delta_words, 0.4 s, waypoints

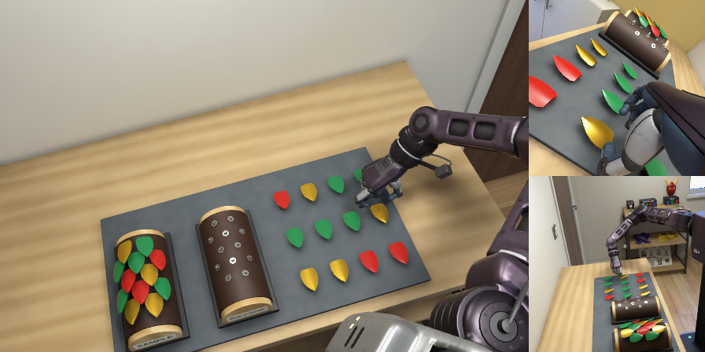R 163 924 534, 1 99 -16, -96 -4 -28, 26, tips 13 12 91, 13 66 91, 5 37 63, -9 34 55, -18 32 50. Base. Camera 961, -7 83 55, 100 8 0

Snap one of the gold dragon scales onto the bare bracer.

R right 4 down 24 cw 1 tipright 1 close 1t500500500i499500500m500500500r500499501l500500500 B500500500
